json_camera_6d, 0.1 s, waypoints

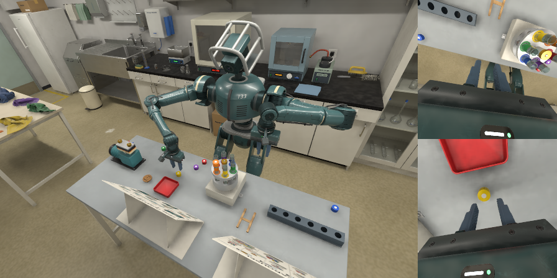R -191 167 1225, 8 77 63, -88 -24 40, 41. L 239 60 899, 8 78 63, -89 -23 40, 28. Base. Camera 943, -8 -78 -63
{"right": {"position": [-0.191, 0.167, 1.225], "rotation": [-0.462, 0.588, -0.663, -0.883, -0.240, 0.403], "gripper": 0.041}, "left": {"position": [0.239, 0.060, 0.899], "rotation": [-0.457, 0.588, -0.667, -0.886, -0.232, 0.403], "gripper": 0.028}, "base": [0.000, 0.000, 0.000]}

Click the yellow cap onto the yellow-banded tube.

{"right": {"position": [-0.189, 0.177, 1.233], "rotation": [-0.479, 0.575, -0.664, -0.875, -0.253, 0.412], "gripper": 0.041}, "left": {"position": [0.239, 0.059, 0.899], "rotation": [-0.458, 0.588, -0.667, -0.885, -0.229, 0.406], "gripper": 0.028}, "base": [0.000, 0.000, 0.000]}
